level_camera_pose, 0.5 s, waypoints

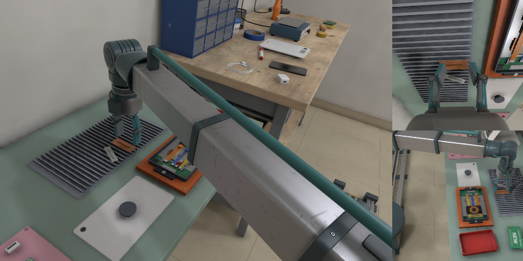R -142 466 596, 0 100 0, 86 0 -52, 52. Camera 509, 6 58 81, 99 -10 0
R465616399500600500586500448052

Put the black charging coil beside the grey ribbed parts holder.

R506615402500600500586500448028
